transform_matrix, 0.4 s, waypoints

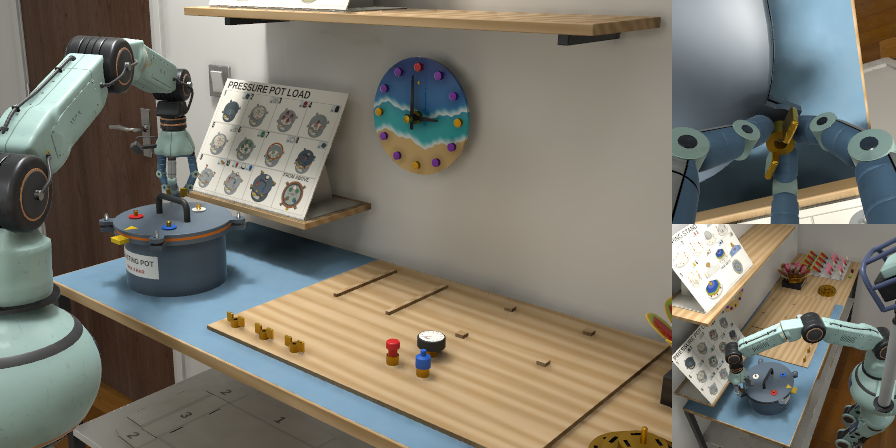R 572 353 163, -1 1 -100, 74 67 0, 12, tips 0 -16 146, 12 5 146, -11 7 146. Base. Camera -556 -1195 658, 70 65 -29, 68 -74 0
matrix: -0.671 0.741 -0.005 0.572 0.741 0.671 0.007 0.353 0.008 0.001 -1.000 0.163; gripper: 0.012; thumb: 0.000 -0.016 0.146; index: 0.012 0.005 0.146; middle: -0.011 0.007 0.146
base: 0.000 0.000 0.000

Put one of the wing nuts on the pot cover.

matrix: -0.669 0.743 -0.005 0.572 0.743 0.669 0.007 0.353 0.009 0.001 -1.000 0.161; gripper: 0.016; thumb: 0.000 -0.022 0.145; index: 0.016 0.007 0.146; middle: -0.015 0.009 0.146
